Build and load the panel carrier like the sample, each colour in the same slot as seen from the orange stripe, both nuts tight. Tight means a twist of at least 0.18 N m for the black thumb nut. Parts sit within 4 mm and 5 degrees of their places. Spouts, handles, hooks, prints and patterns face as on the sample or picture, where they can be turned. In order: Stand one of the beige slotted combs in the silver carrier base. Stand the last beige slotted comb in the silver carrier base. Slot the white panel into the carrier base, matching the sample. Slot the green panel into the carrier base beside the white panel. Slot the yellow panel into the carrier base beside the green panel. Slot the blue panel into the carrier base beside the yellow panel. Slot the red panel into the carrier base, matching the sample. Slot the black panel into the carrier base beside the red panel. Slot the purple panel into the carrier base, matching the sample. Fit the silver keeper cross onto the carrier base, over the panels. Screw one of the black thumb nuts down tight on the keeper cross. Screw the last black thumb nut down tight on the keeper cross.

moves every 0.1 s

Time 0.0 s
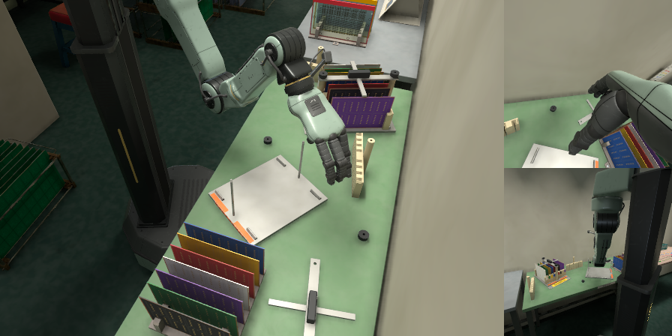C547 R542658405515599498543492410115t519487648i527625649m505626650r484626645e476666476

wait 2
Ri501500500m501500500r500488501
Ri502500500m502500500r500451492
Ri503500500m502500500r502431465
Rm502500500r503443438
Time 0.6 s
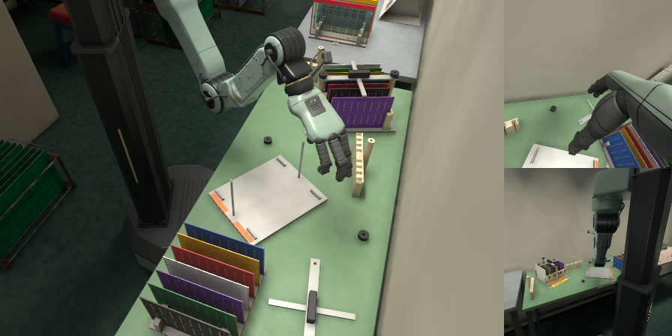C547 R542658405515599498543492410115t519487648i529625649m507626650r483573633e476666476

Rr504475447
hold
hold
hold
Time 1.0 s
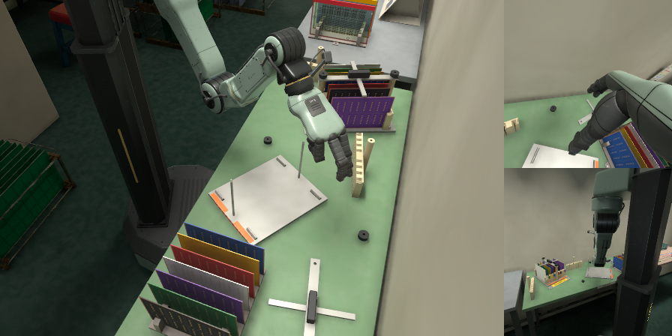C547 R542658405515599498543492410115t519487647i530625649m508626650r487548581e476666476

R500498500
R500494500e500495500
R500489500e500489501
R500485500e499484501
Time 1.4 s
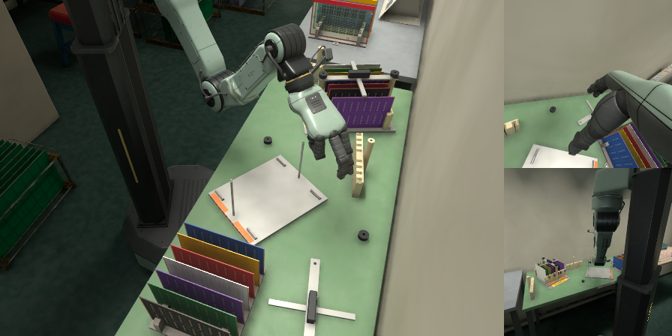C547 R543655404515599498543492410115t519487647i530625649m508626650r487548580e477663475

R500481501e500481500
R500476501e501479498
R500475500e502478498
R500478500e501479499
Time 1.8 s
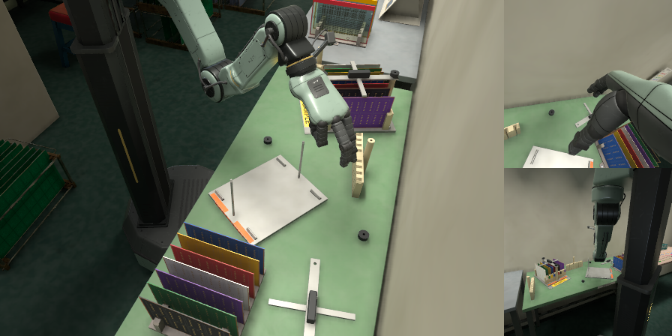C547 R542645405515599498543492410115t519487647i530625649m508626650r487548580e477654475

R500480500e500480500
R500480500e500480500
R500480500e500480500
R500481500e499481500
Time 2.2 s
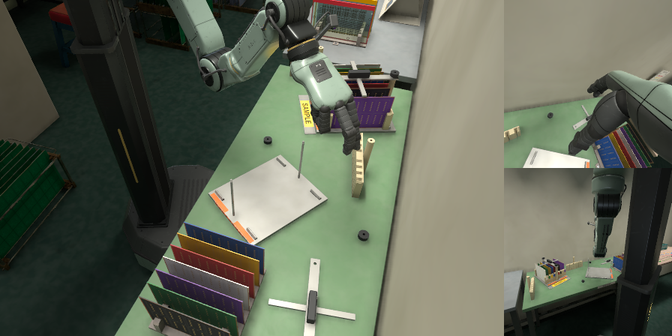C547 R542636405515599498543492410115t519487647i530625649m508626650r487548580e477645475

R500480500e500481500
R500481500e500481500
R500482500e499481501
R500481500e499480501
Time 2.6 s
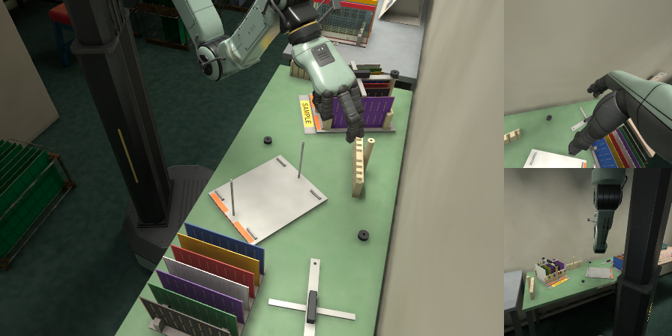C547 R543628404515599498543492410115t519487647i530625649m508626650r487548580e477636475

R500478500e500479500
R500478501e500479500
R500480501e499480501
R500481500e499480501
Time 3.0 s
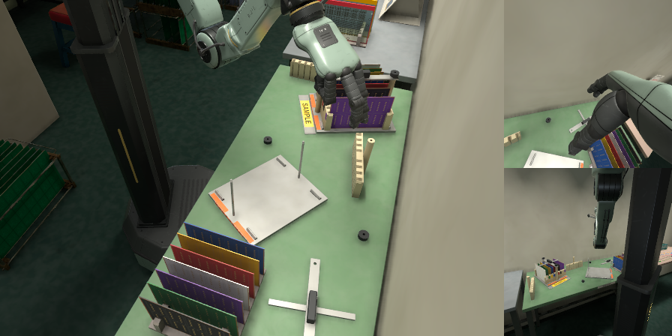C547 R543618405515599498543492410115t519487647i530625649m508626650r487548580e477627475

R500479500e500479500
R499478500e500479499
R500480500e500480500
R500483500e499481501
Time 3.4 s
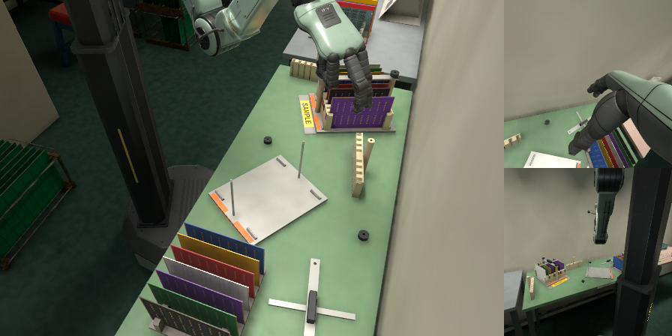C547 R542609404515599498543492410115t519487647i530625649m508626650r487548580e477617475

R500486500e498483503
R500491500e498489502
hold
hold
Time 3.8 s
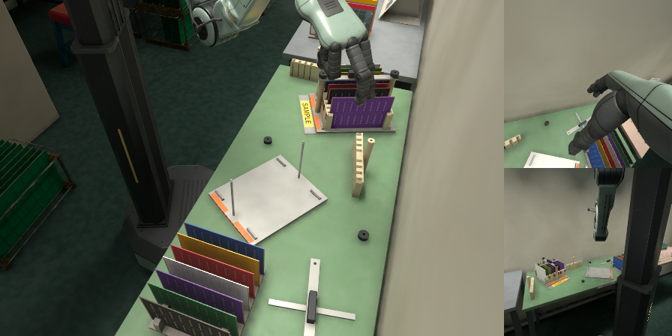C547 R542605405515599499543492410115t519487647i530625649m508626650r487548580e476612476

hold
hold
hold
R500502509500497500500t500502501i500496501m500498500
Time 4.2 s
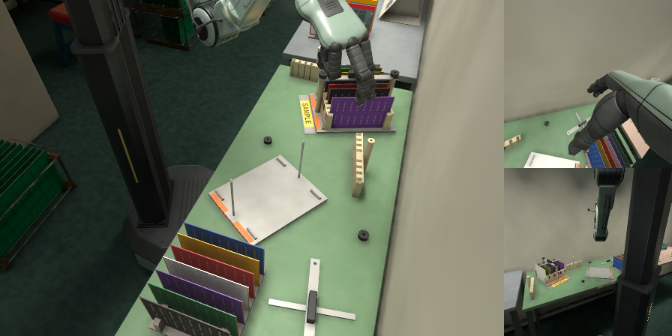C547 R542605404515599498543492410115t519487647i530625649m508626650r487548580e476612476

R502506519499493500500t500505501i500492501m500495500
R504512531499489500500t500508501i500490500m500492500
R505517540499486500500t500510501i500490500m500490500
R505519546499484501500t500509501i500491500m500490500
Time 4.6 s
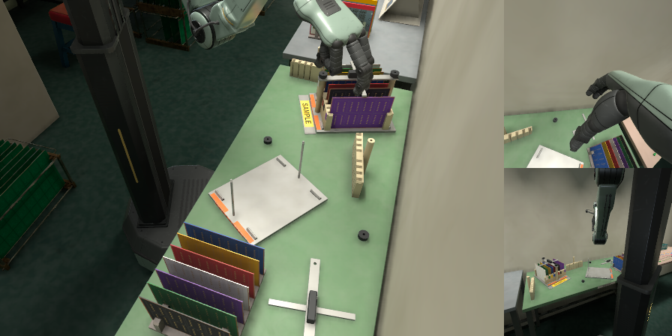C547 R544610417515599499557490418101t520494649i530613650m508617650r487548580e473618483

R506520549499483501500t500506500i500490500m500490500
R506520550500482500500t500504498i500490500m500489500
R506521550500482500500t500503498i500490500m500489500
R506521550499482501500t500506500i500495500m500489500
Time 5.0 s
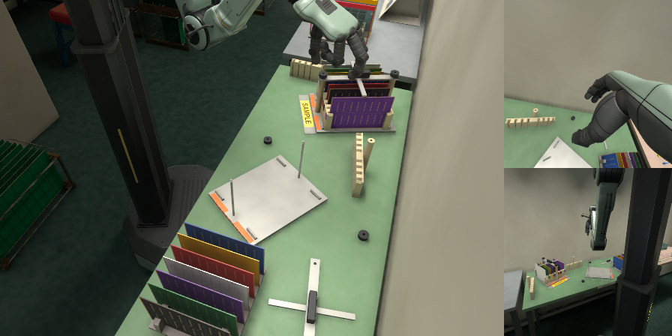C547 R546619439514599501577490437079t520503649i530600650m508603650r487548580e466626495

R507520550499482501500t500509500i500495500m500495500
R507520550500482500500t500511500i500496500m500495500
R506521550500482500500t500511500
R506521549500482500500t500508500i500494499m500493499r500501498
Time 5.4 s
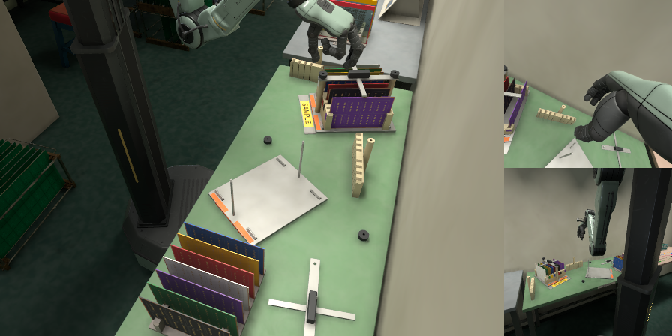C547 R549629462513599503591489461061t520515649i530595650m508595650r487548580e459631506

R506521549500481501500t500499500i500499500m500499500r500501499
R506520550500482501500t499500500
R507520550499482500500t500501500
R507521550499482500500
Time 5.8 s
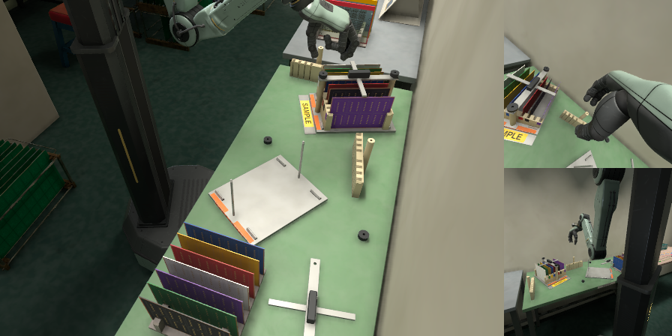C547 R552638484511599504599490488057t519517649i530593650m508594650r487549579e453633514

R506521550500482500500
R506520550500482500500
R506521550500482500500
R507521549500482500500
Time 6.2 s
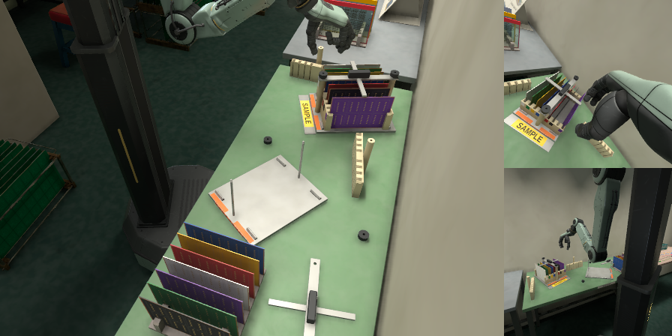C547 R554647507509600505598491516056t520518649i530593650m508594650r487549579e449634519

R507521549499482501500
R507521550499482500500
R507521550500482500500
R506520550500482500500
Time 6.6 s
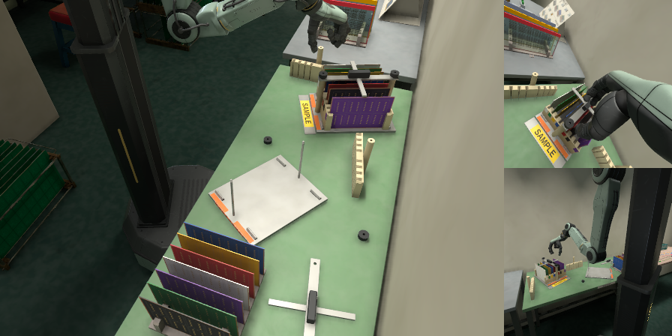C547 R557657529506600505590492543056t520518649i530593650m508594650r487549579e449634521

R506520550500482500500
R507521550500482500500
R508520550499483500500
R507520550499483500500
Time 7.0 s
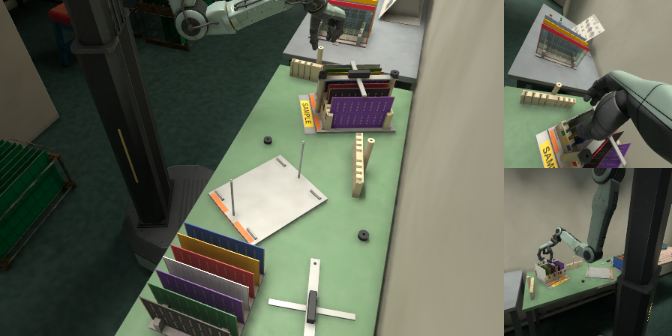C547 R559666552504600504575494566056t520518649i530593650m508594650r487549579e455633524

R507520550500482500500
R507521550500482500500
R507520549500483500500
R507518541500485500500
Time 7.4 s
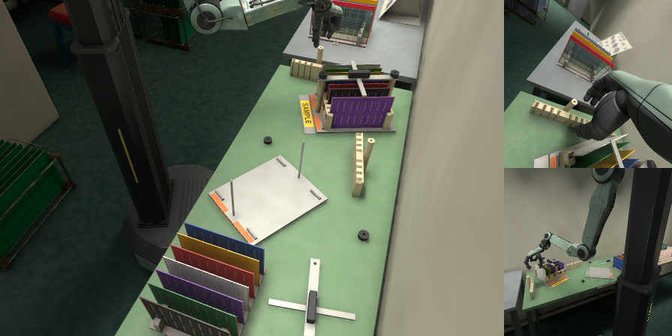C547 R562675574502600504554496584056t520518649i530593650m508594650r487549579e464630529

R505517530500488500500
R503517518500493500500
R502517508
R501510503
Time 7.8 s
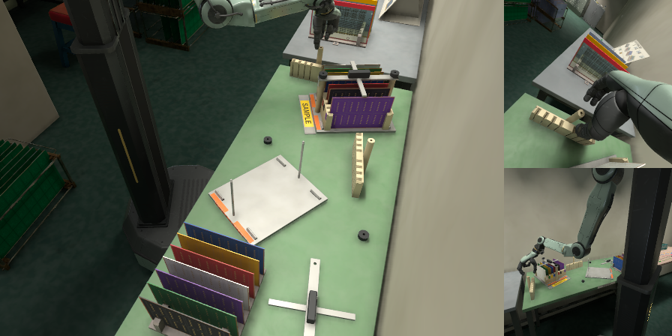C547 R563683583501600503544497590056t520518649i530593650m508594650r487549579e470628532

hold
hold
R501508499
R501518499
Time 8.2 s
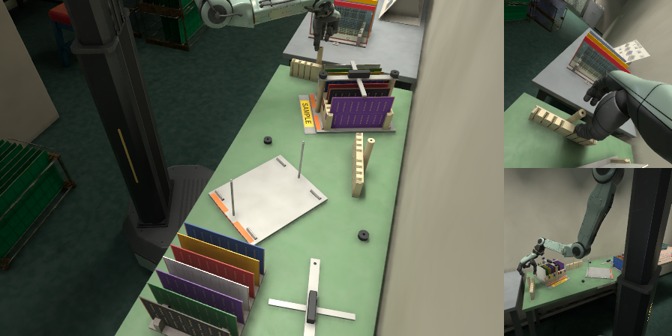C547 R563685584502600503544496590056t520518649i530593650m508594650r487549579e470628532

R500531500
R501541500
R501541500
R501534499t500502500i500498500m500498500
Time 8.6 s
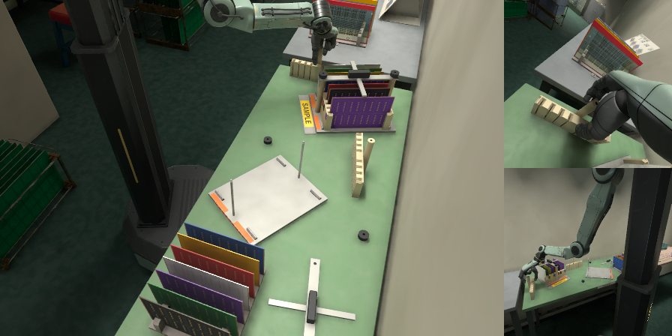C547 R564701584501600503544496590056t520518649i530593650m508594650r487549579e472627533

R500524499t500505500i500495500m500495500
R499515500t500505500m500495500
R499507500t500508499i500496499m500497499r500500499
R500502500t500501500i500499500m500499500r500499500
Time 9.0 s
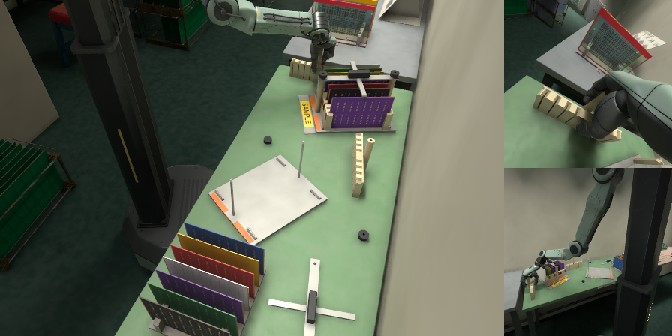C547 R563709583501600503544496590045t520524649i530588650m508589650r487549579e474626533

Rt500503500i500498500m500498500
Rt500499500i501500500m500499500r500500501
Rt500503500i500496500m500496500
Rt500504500i500496500m500496500
Ri500496500m500496500
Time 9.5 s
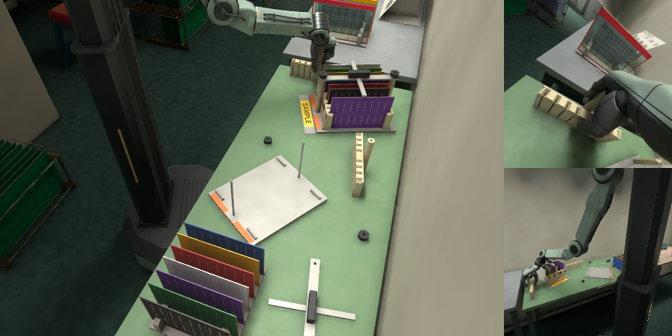C547 R564709583502600503544496590037t520528649i530584650m508584650r487548580e474626533

Rt500499500i500495500m500496500
Rm500496500
Ri500501500m500496500
Ri500502500m500496500
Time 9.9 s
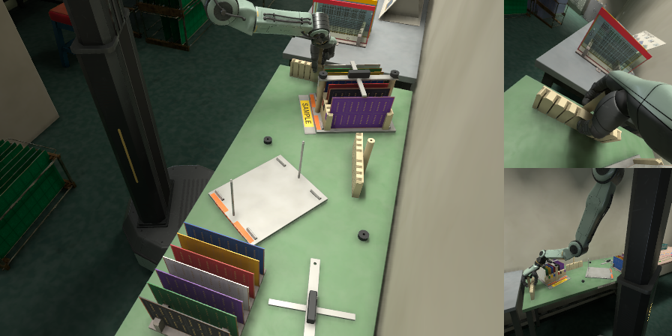C547 R564709583502600503544496590036t520526649i531582650m508580650r487548580e474626533

Rm500495500
Rt500510498i500494499m500497499r500500498
Rt501518496i499491498m500495497r500500496
hold
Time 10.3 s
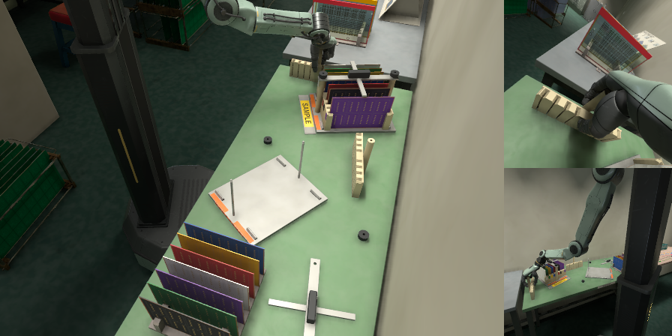C547 R564709583502600503544496590031t520529648i531580650m508578649r487549577e474626533

Rt501518496i499492498m500493497r500500496
Rt502520495i499490497m500492497r500500497
Rt502522495i498489497m500491497r500500497
Rt502522494i498487497m500490497r500500497
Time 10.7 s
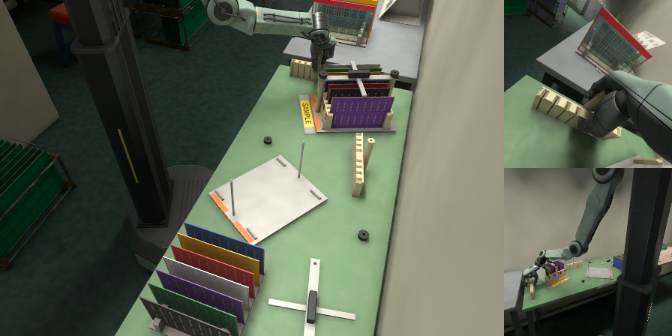C547 R564709583502600503544496590029t519530648i531580650m508577649r487549573e474626533

Rr500501497
R500498500r500501497
R500491500
R500481499t503522494r499501498
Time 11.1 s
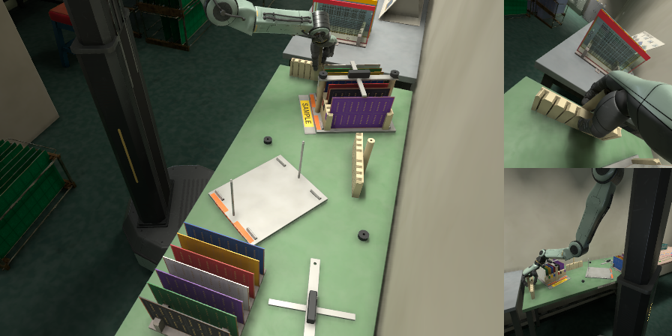C547 R564707583502600504544496590029t519530648i531580650m508576649r487550570e474627533

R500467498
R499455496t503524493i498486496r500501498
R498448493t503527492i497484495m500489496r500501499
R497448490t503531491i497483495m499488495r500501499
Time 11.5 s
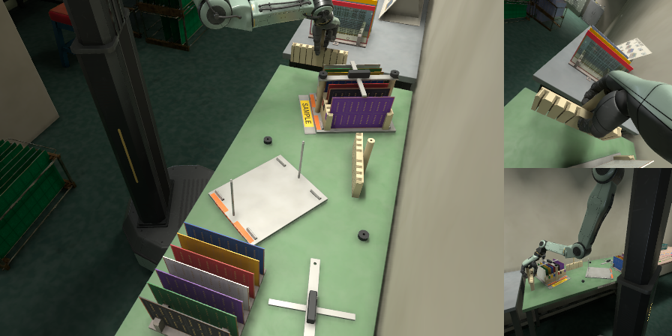C547 R563687581502600504544496590028t520530648i531580650m508576649r486551568e469629531

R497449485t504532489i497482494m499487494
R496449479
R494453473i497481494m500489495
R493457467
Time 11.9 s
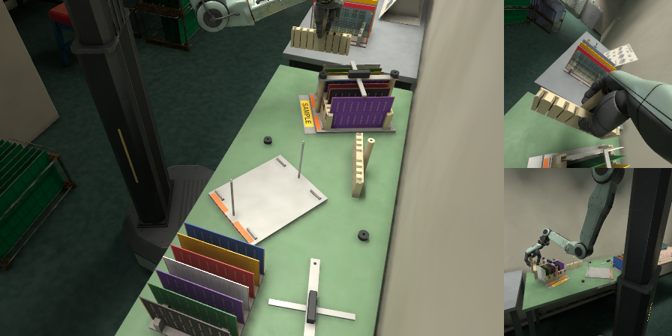C547 R561665571503600504544495590010t520543645i531576649m507568645r486552567e468629529

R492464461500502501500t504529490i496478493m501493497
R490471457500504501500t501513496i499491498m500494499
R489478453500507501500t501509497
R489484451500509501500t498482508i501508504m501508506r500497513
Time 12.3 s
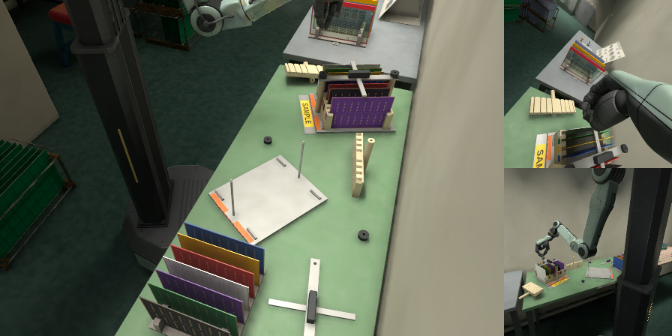C547 R557653551503600504552495585000t521555642i530567647m507563645r486551568e465630523

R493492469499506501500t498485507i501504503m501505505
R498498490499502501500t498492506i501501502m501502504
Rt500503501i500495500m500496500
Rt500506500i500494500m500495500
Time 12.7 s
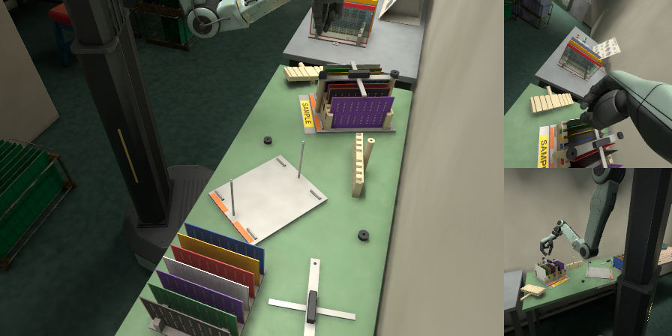C547 R555652546503600504555496584002t520545649i531568650m508566650r486549580e463631521

R500500500500500500500t500506500i500494500m500495500
Rt500504500m500499500
Rt501511496i499494497m499495497r500500498
R500504504500502500500t501506497i499499498m500498498
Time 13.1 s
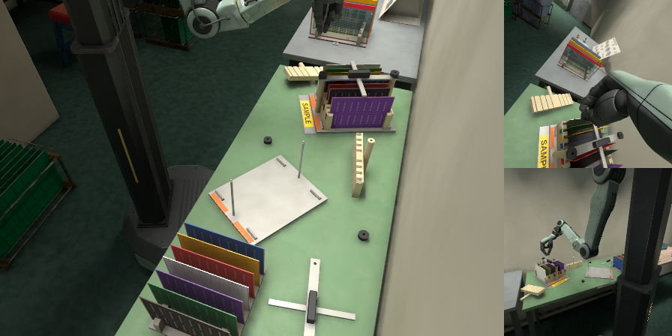C547 R555652546503600504555495583000t520551648i531563649m508562649r486549579e463631521

R500511511499504500500t500494499i501509500m500507500r500500499
R498522519499507500500t500483501i502516501m500516501r500500501
R497531527498510499500t500482501i500515501m500516501
R497536533498512499500
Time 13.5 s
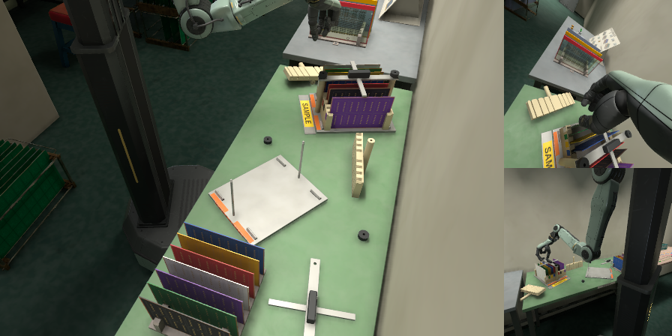C547 R555663556503600501565497576024t520535648i531579650m508578650r486549579e457633524

R497539535498514499500
R497541536498514499500
R498540537498514498500
R498540536498514498500
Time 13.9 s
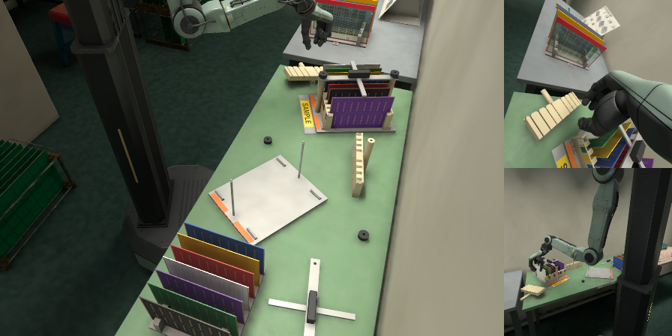C547 R554680571503600497580499560029t520532648i531580650m508580650r486549579e449634528

R497541536498514499500
R497541537498514499500
R498540537498514498500
R498539535498514498500
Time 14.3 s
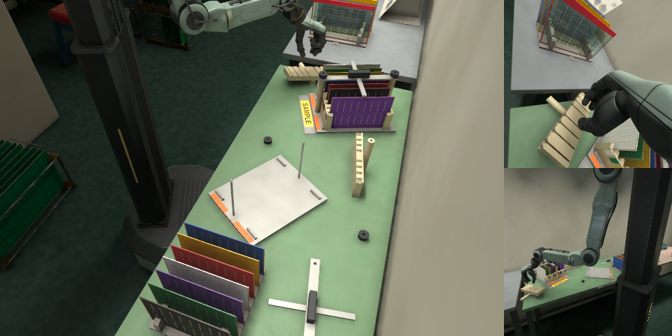C547 R553699587503600492591501541029t520532648i531580650m508580650r486549579e450634532

R498537533499513498500
R498529527499510499500
R498520519499507499500
R499510511500504499500
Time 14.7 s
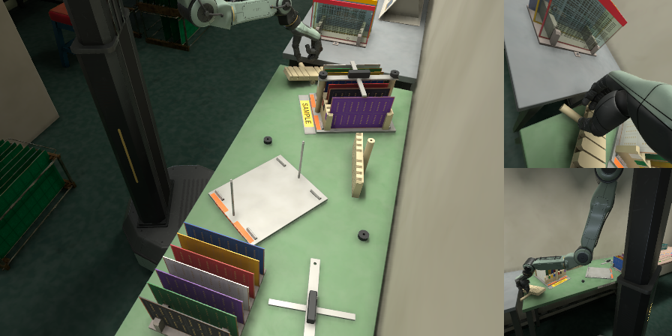C547 R552710597503599489596500528029t520532648i531580650m508580650r486549579e455632540

hold
R500500500
hold
hold
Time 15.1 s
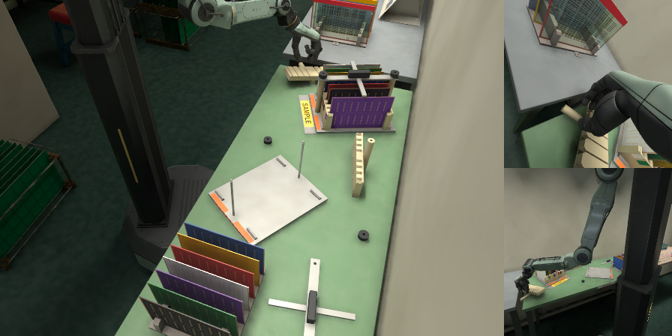C547 R552710598503599490596500528029t520532648i531580650m508580650r486549579e456631540

hold
R501507500
R501513500
R501515501
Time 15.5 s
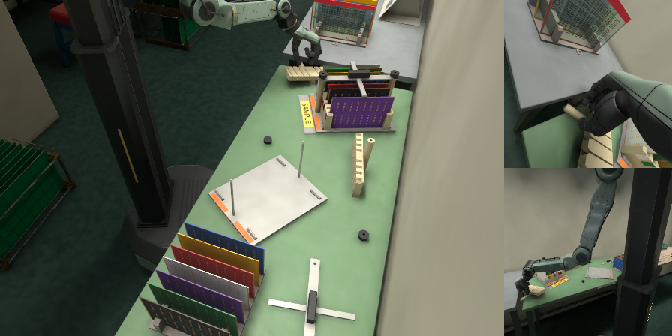C547 R552714598503599490596500528029t520532648i531580650m508580650r486549579e457631541

R501515501
R500514501
R500512500
R500511499
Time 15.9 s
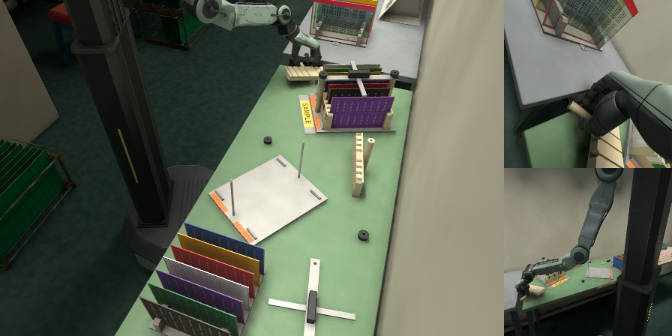C547 R552720598503599490596500528029t520532648i531580650m508580650r486549579e459630543

R499510499
R499506500
hold
R500501500
Ri500498500m500498500
Rt500504501i500495500m500495500
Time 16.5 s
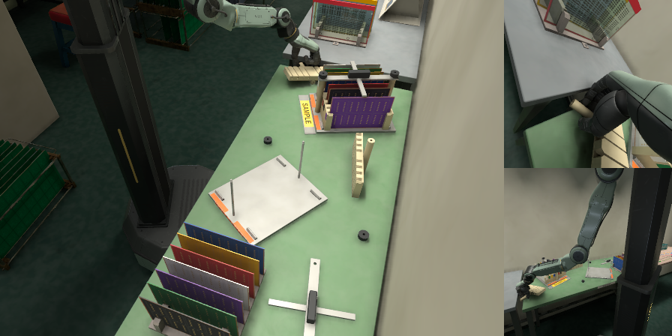C547 R552722598503599490596500528028t519532648i531580650m508580650r486549579e460630544

Rm500495500
Rt500505500i500501500m500495500
Rt500507500m500495500
Rt500507500m500495500
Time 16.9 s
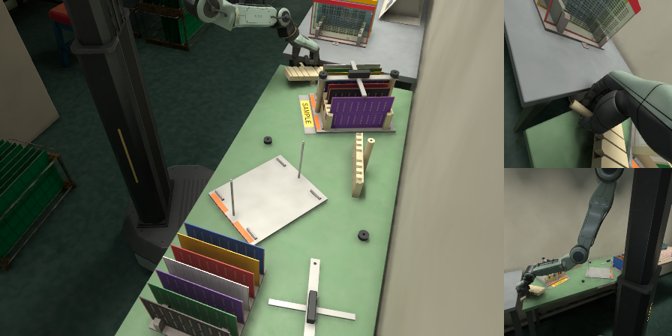C547 R552722598503599490596500528021t519536649i531579650m508573650r486549579e460630544

Rt501504500m500501500
Rt501507497i500496499m500497498r500500499
Rt502512496i499493498m500494497r500500496
Rt502516495i499492498m499491496
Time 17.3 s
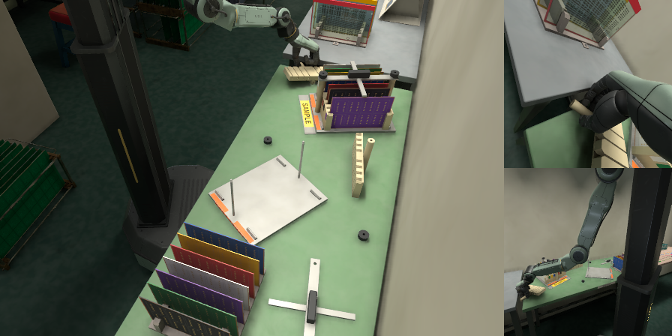C547 R552722598503599490596500528017t519539648i531576649m508573650r486549578e460630544

Rt501514496r500500496
Rr500500497
Rr500501497
Rr500501497
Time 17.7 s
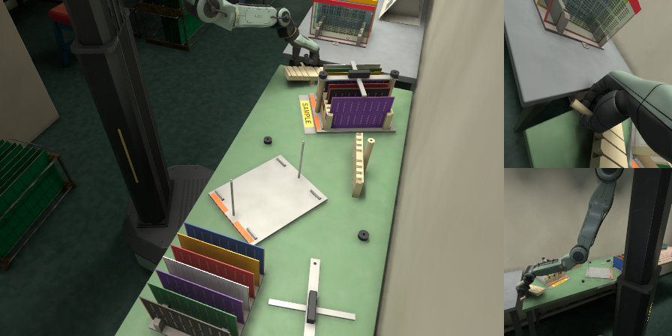C547 R552722598503599490596500528015t519539648i530574649m508573650r486549573e460630544

Rr500501497
R500500500
R501495499501500500500r500501497
R501488499
